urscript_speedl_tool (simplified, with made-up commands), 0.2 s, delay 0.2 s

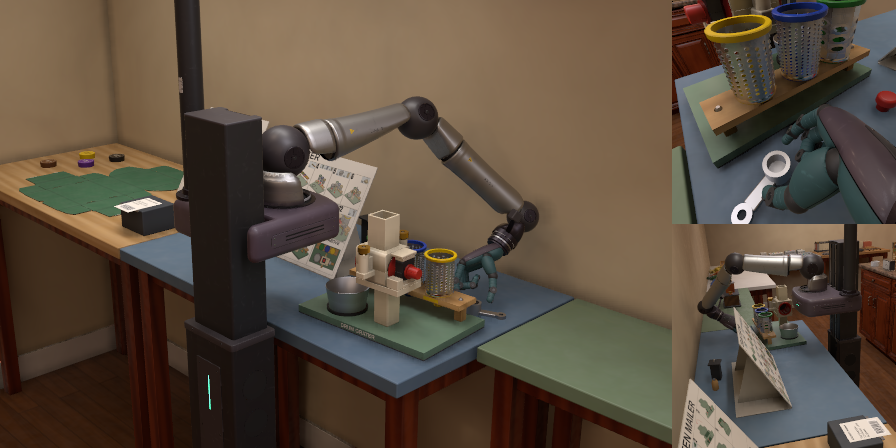R 317 843 1945, -6 77 -64, -100 0 10, 36, tips 15 12 125, 15 82 126, 7 44 74, -10 40 66, -21 39 59. Base. Camera 1759, 0 32 95, 100 0 0

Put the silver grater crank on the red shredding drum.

speedl(in_tool([-0.006, -0.002, 0.026, 0.00, 0.00, 0.00]), a=5)
rq_move(159)
set_thumb([0.000, 0.000, 0.000])
set_index([0.000, 0.000, 0.000])
set_middle([0.000, 0.000, 0.000])
set_ring([0.000, 0.000, 0.000])
set_little([0.000, 0.000, 0.000])
set_base([0.000, 0.000, 0.00])
